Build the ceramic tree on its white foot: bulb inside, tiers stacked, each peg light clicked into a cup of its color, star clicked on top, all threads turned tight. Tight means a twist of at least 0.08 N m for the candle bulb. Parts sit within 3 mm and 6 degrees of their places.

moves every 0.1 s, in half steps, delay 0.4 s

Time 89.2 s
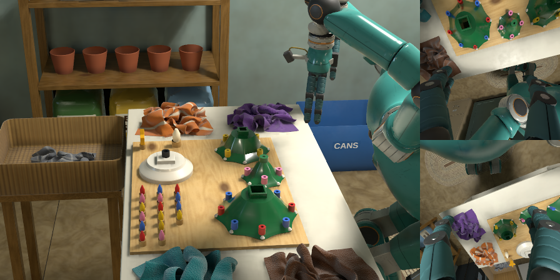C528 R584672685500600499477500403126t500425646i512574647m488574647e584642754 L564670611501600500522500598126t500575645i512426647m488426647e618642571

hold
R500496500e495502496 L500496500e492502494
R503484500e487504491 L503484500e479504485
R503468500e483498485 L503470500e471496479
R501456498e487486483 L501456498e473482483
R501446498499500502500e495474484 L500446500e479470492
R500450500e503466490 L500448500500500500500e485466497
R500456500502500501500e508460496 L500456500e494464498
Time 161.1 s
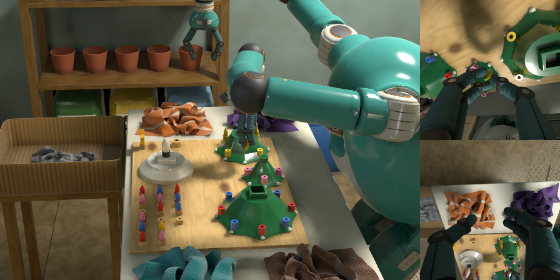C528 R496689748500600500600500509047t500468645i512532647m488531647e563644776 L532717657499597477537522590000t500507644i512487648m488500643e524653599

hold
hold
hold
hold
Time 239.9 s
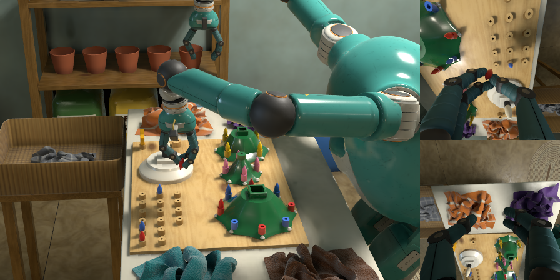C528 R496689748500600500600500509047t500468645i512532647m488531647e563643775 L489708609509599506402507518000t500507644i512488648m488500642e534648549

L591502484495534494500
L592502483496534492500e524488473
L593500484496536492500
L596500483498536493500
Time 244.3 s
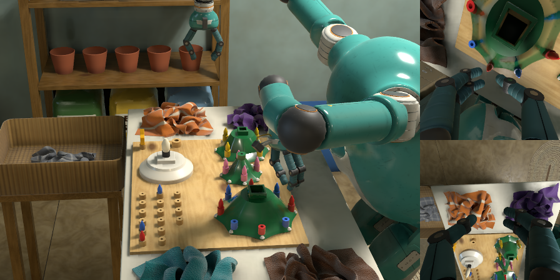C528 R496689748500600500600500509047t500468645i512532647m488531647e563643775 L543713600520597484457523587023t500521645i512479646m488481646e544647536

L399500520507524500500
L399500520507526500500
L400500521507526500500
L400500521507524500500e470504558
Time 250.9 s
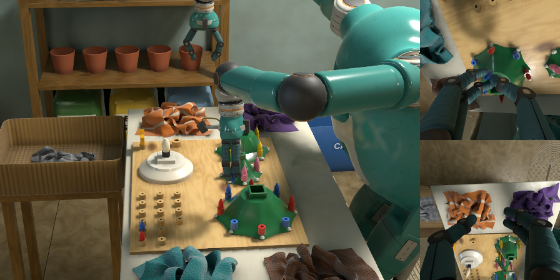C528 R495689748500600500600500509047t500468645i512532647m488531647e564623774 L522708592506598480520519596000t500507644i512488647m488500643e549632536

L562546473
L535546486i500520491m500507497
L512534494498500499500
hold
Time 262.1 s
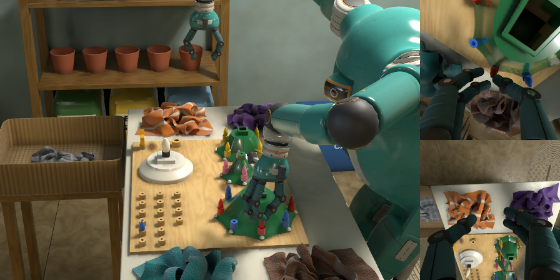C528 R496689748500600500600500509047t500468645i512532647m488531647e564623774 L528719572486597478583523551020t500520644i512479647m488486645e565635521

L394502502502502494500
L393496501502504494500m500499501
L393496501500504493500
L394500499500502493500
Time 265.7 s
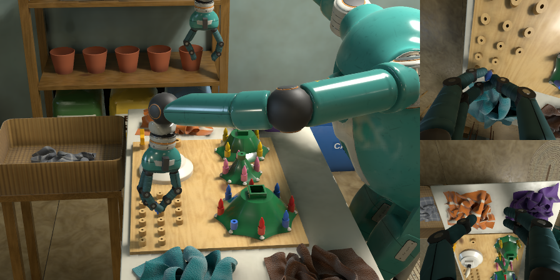C528 R496689748500600500600500509047t500468645i512532647m488531647e564623774 L478717574490599487597512519000t500508644i512488647m488501643e543641543

L575500505502536507500
L578500505501534508500
L582502503500534507500
L581502504500532507500
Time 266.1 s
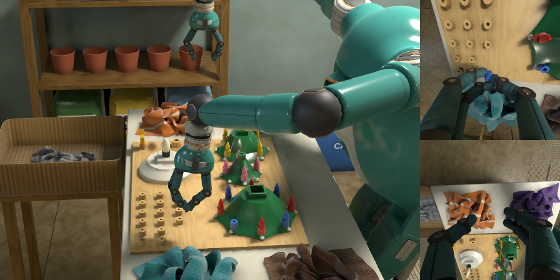C528 R496689748500600500600500509047t500468645i512532647m488531647e564623774 L495717575483598492598516494000t500508644i512488647m488501643e554637530

L576502504501528506500
L553508502500516503500
L526512502500506500500
Lt500485493i500521490
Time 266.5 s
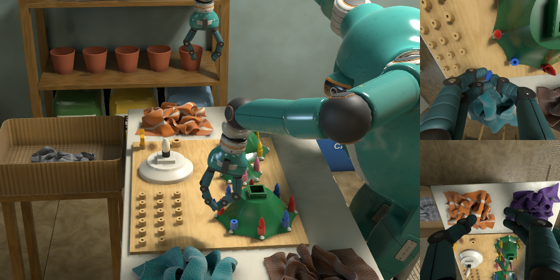C528 R496689748500600500600500509047t500468645i512532647m488531647e564623774 L510717576476597497594522473000t500508644i512488647m488501643e566635520

L500502500
L500500500
hold
hold
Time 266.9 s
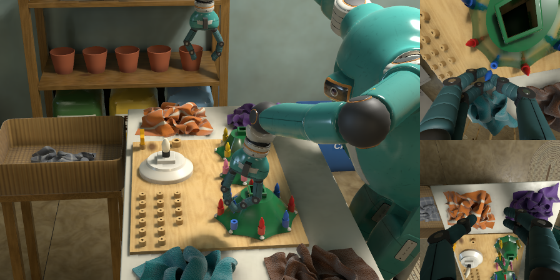C528 R496689748500600500600500509047t500468645i512532647m488531647e564623774 L517719576475597499591523466000t500508644i512488647m488501643e570635518

L500510500
L501518498497500500500
L501522498
L501520498
L500520500e493504502
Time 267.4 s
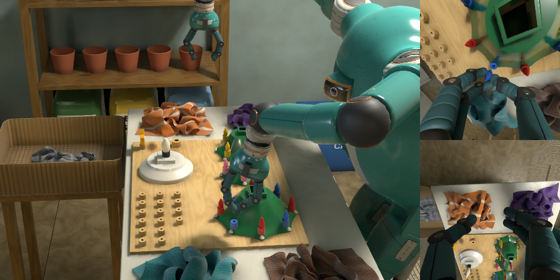C528 R496689748500600500600500509047t500468645i512532647m488531647e564623774 L517719576475597499591523466000t500508644i512488647m488501643e570635518

L500518500
L500516500
L500518500
L500524500
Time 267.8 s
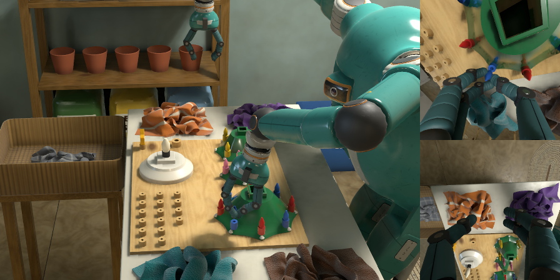C528 R496689748500600500600500509047t500468645i512532647m488531647e564623774 L518724576475597498591523466000t500508645i512488647m488501643e568637518

L500526500
L500520500
Lt500483491i500518493
L500518500
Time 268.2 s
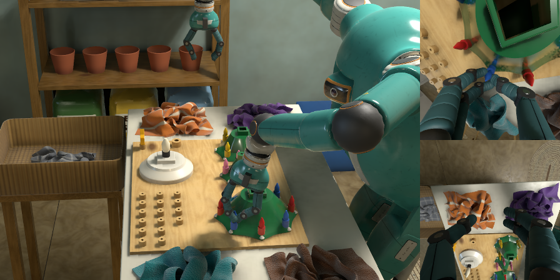C528 R496689748500600500600500509047t500468645i512532647m488531647e564623774 L518727576475597498591523466000t500508644i512488647m488501643e567639519

hold
R497500498t500495500i500504500m500504500 Lt500488494i500514495m500505497
R499498487t500492500i500508500m500508500 L500512500t500496498i500505498m500502499
R503498472t500492500 L500508500t500501500i500499500m500499500
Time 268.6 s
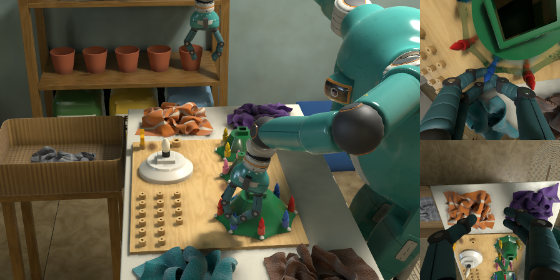C528 R496689748500600500600500509047t500468645i512532647m488531647e564623774 L518728576474597498591524466000t500506643i512487647m488501643e567639519

R510500448i500505500 L498502499t500503501i500499500m500498500
R518500424 L500496500t500504501i500498500m500497500
R521498407 L500482500t500504500i500497499m500496500
R523498400 L500468500500498500500t500514501i500488499m500485502
R524500399e463494476 L500446500503492500500t500521501i500480499m500474503
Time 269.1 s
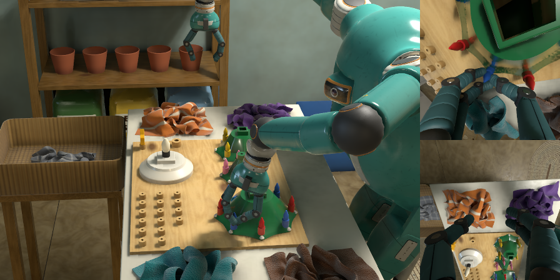C528 R496689744500600500600500509060t500461645i512538647m488538647e563623774 L518728576475597498591523466000t500508643i512485647m488500643e567639519

R523500400e460492471 L501426498505484496500t500519501i500485500
R523500400e456492465 L499414494506476495500i500493500m500482501
R524502399e448496460 L500416490508470493500t500505500
R523500398e447496454 L499418484509466491500m500495500
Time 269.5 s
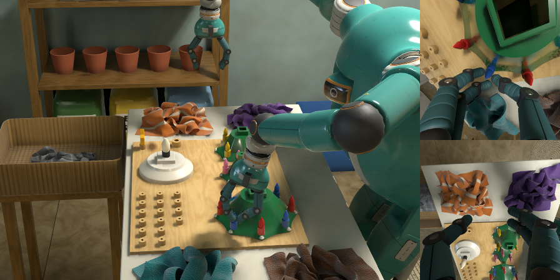C528 R501689724500600500600500509062t500459645i512539647m488539646e557622770 L518723576475597498591523467014t500516644i512479646m488492644e569636518

R523502398e446496448 L499426477509464491500
R523502398e447496444 L499436467508464493500
R524500399e447496434 L499444457508464493500
R524500399e449496431 L500462443506464492500
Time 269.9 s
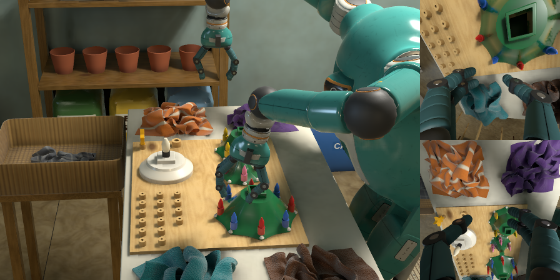C528 R506689702500600501600500509062t500459645i512539647m488539646e546621761 L518705574479598498597521486045t500532645i512468646m488470646e574627517

R521498399e452494423 L498476434506466492500
R523502400 L500492428506464492500
R523498398 L499496427505464494500
R524502399 L500502426503464492500
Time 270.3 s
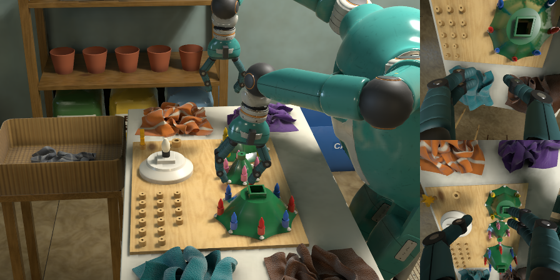C528 R511689680500600501600500509062t500459645i512539647m488539646e534620747 L518692566484599499598516513046t500532645i512468646m488469646e581623515

R521500399e473496408 L500502426503466492500
R521500399e480494406 L499502423503466492500
R523502400e485498402 L499500420501464491500
R524504399e489504403 L498502422501466491500
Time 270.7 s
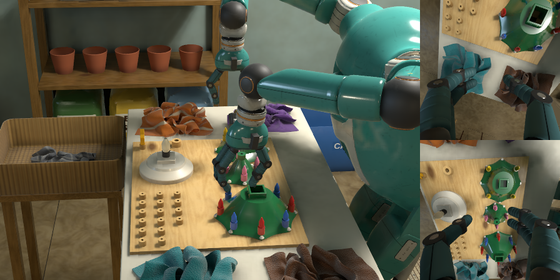C528 R515689658500600501600500509062t500459645i512539647m488539646e525620728 L518690551490600500592509539046t500532645i512468646m488469646e587623512

R523500398e497500402 L499500427502470494500
R523498398499502502500 L500500443501478496500
R524500399 L500500463500486497500
R523504400 L500500483498494499500
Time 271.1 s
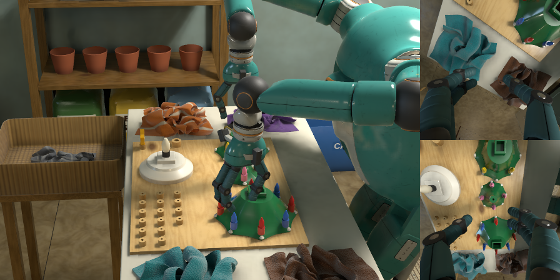C528 R520689636500600501600500509062t500459645i512539647m488539646e522620706 L517690534497600500579502562046t500532645i512468646m488469646e590624511

R522510402e521512407
R519532413e524520413
R517556426
R511572451
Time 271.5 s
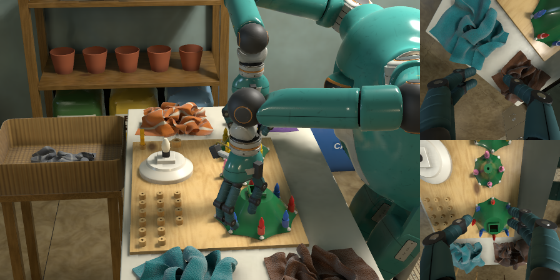C528 R525689614500600501600500508062t500459645i512539647m488539646e524621685 L517690524500600501569500573046t500532645i512468646m488469646e591624511

R507578473
R501562491
R500540497
R500518500
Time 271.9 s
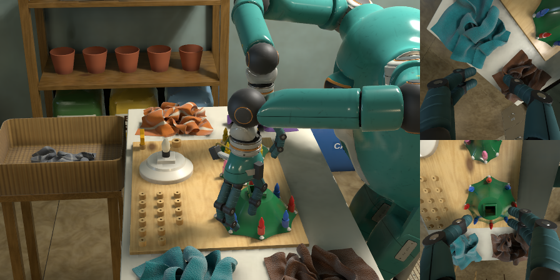C528 R529698596500600501600500508062t500459645i512539647m488539646e528628668 L517690523500600500569500573046t500532645i512468646m488469646e591624511

hold
hold
hold
hold
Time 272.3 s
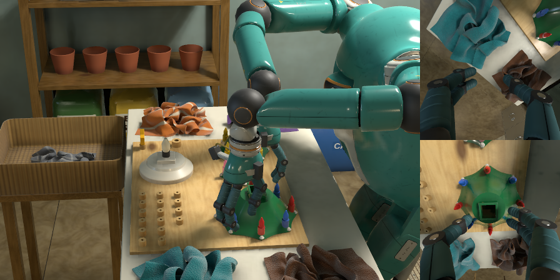C528 R529709594500600501600500508062t500459645i512539647m488539646e528634666 L517690524500600500569500573046t500532645i512468646m488469646e591624511

R497510500t500505500i500495500m500495500
R496520499
R496532499t500505500i500495500m500495500e501514496
R497536498t500505500i500495500m500495500e502516494
R498530499t500505500i500495500m500495500e501514498
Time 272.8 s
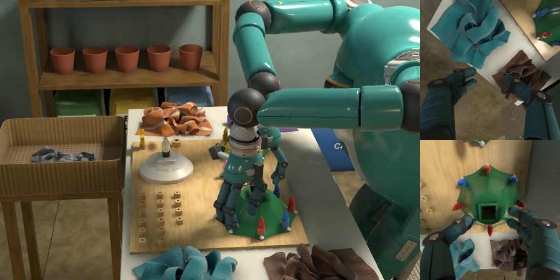C528 R529710594499600500600501508061t500460645i512539647m488538646e528635666 L517690524500600500569500573046t500532645i512468646m488469646e591624511

R500518500498500499500t500505500i500495500m500495500
R500508500t500505500i500495500m500495500
R500506500t500505500i500495500m500495500
Rt500505500i500495500m500495500
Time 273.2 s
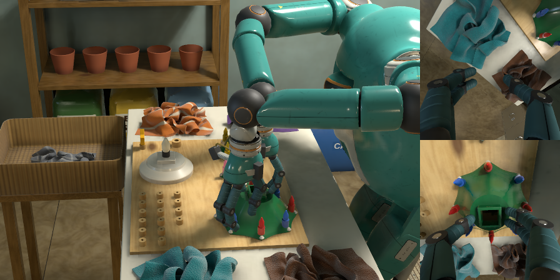C528 R528717594500600500600500508049t500466645i512533647m488532647e528638665 L517690524500600500569500573046t500532645i512468646m488469646e591624511

Rt500499500i500495500m500495500
Rt500499500i500495500m500499500
Ri500495500
Ri500495500m500501500
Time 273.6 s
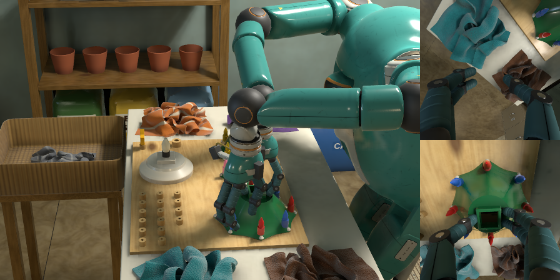C528 R528717594500600500600500508041t500470646i512529647m488527647e528639666 L517690524500600500569500573046t500532645i512468646m488469646e591624511

Ri500495500
Ri500499500m500499500
R499504502t500510498i500495499m500493499
R499496502t500518495i500489497m500487497
R502482501t500524492i500484495m500484495
R500460500t500522493i500484495
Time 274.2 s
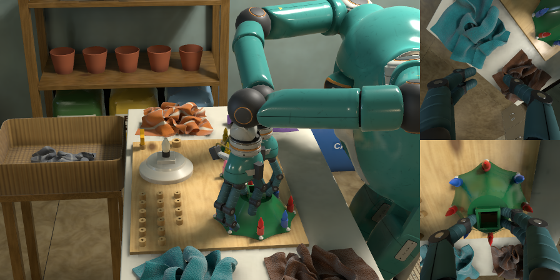C528 R528717594500600500600500508040t500468646i512525647m488526647e528639666 L517690524500600500569500573046t500532645i512468646m488469646e591624511

R496436502t500522493i500482495m500483495
R491414509
R484400515502502501500e499442522
R469404529i500482494e496442532
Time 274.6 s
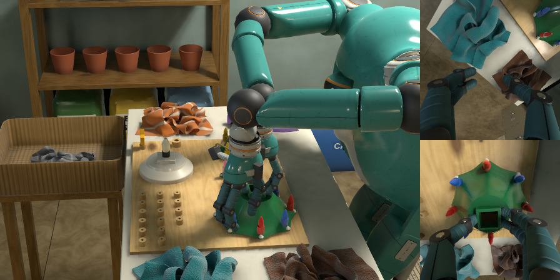C528 R528714594500600500600500508036t500471645i512525646m488525646e528637666 L517690523500600500569500573046t500532645i512468646m488469646e591624511

R454420543e490456545
R438452558e482476559
R426478567e480492565
R421492574e480500565
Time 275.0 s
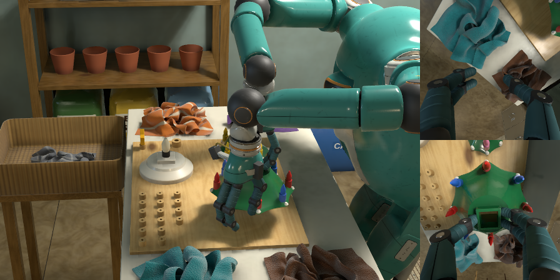C528 R525695598499600500600501507036t500471645i512524647m488524646e527626671 L517690523500600500569500573046t500532645i512468646m488469646e591624511

R421496574e484502563
R423500575e485510561
R423496572e490506555
R423498572e492506549
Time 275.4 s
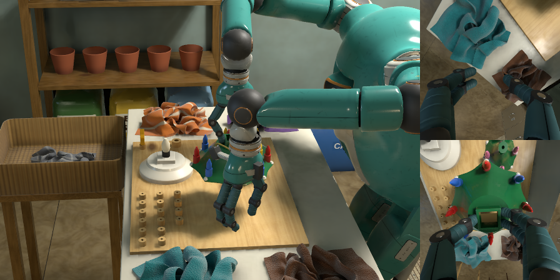C528 R508688614500600500600500507036t500471645i512524647m488524647e523623684 L517690524500600500569500573046t500532645i512468646m488469646e591624511

R421498574e494506545
R421496574e496506539
R423496572e498508533
R426498567500502500500e498512526
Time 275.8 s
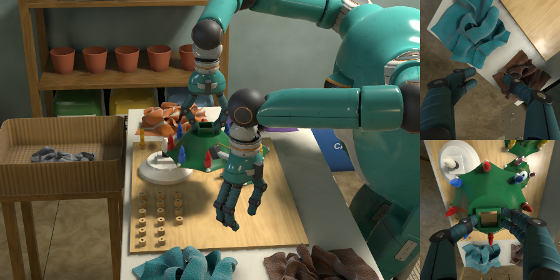C528 R493689628500600500600500507036t500471645i512524647m488524647e521625697 L517690524500600500569500573046t500532645i512468646m488469646e591624511

R434498561e498508516
R455500541
R475500524
R490500510
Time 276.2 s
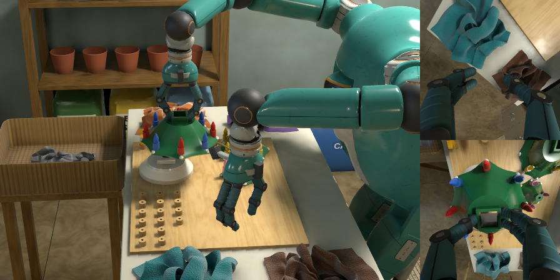C528 R477688643500600500600500507036t500471645i512524647m488524647e520627704 L517690524500600500569500573046t500532645i512468646m488469646e591624511

hold
hold
R501498498
hold
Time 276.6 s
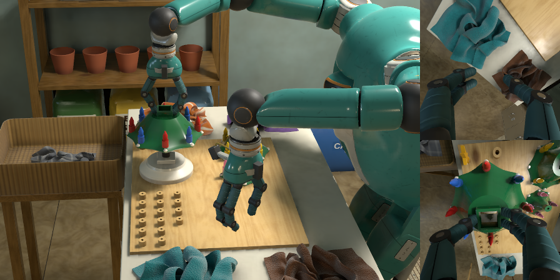C528 R470689650500600500600500507036t500471645i512524647m488524647e520629705 L517690524500600500569500573046t500532645i512468646m488469646e591624511

hold
R503510500
R504524498
R504546498501500498500
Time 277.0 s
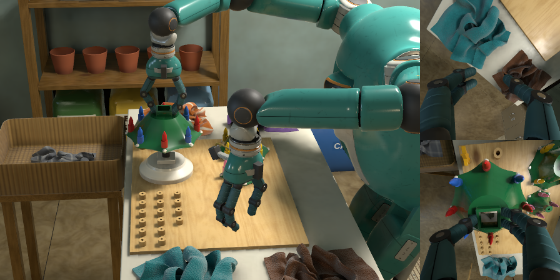C528 R470689650500600500600500507036t500471645i512524647m488524647e520629705 L517690524500600500569500573046t500532645i512468646m488469646e591624511

R504558498
R503552500
R501534498
R500520500
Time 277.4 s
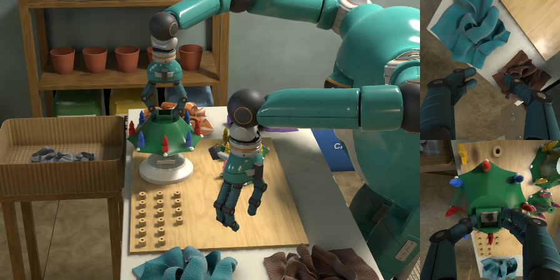C528 R471697650501600500600499506036t500471645i512524647m488524647e519632705 L517690524500600500569500573046t500532645i512468646m488469646e591624511

R500516500e500504497
R500512500e500502497
R501512498e500504497
R502514501e498506499
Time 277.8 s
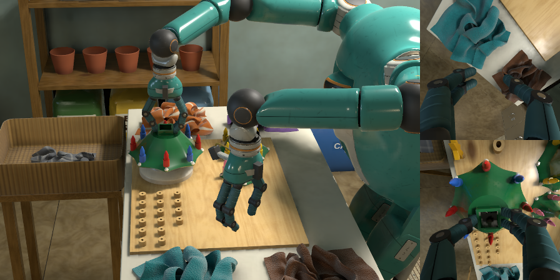C528 R471705650501600501600499506036t500471645i512524647m488524647e518637705 L517690524500600500569500573046t500532645i512468646m488469646e591624511

R502514501e498508499
Re498504499
R501500498
hold
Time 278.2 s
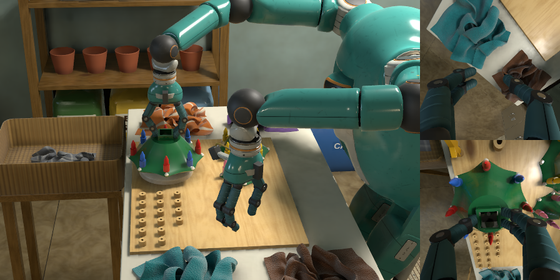C528 R471708650501600501600499506036t500471645i512524647m488524647e518638705 L517690524500600500569500573046t500532645i512468646m488469646e591624511

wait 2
R500502500t500511497i500491497m500491497
R500500500t500501500i500499500m500499500
Rt500498500i500501500m500502500
R500498500t500498500i500503500m500503500
R500486500t500497500i500504500m500504500
R504474501t500495500i500508500m500507500
R527464514
R553464529500502500500t500499500i500505500
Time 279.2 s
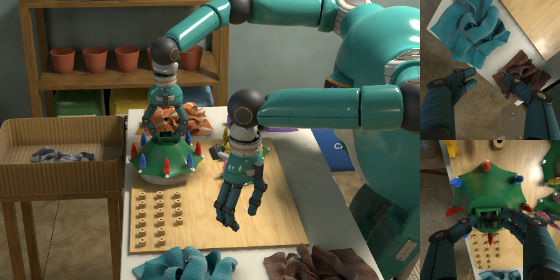C528 R471708650501600501600499506041t500468645i512526647m488527647e518638705 L517690524500600500569500573046t500532645i512468646m488469646e591624511

R574474541e513464581
R589488548e519468586
R596498552m500501500e523476584
R597498551e527480579
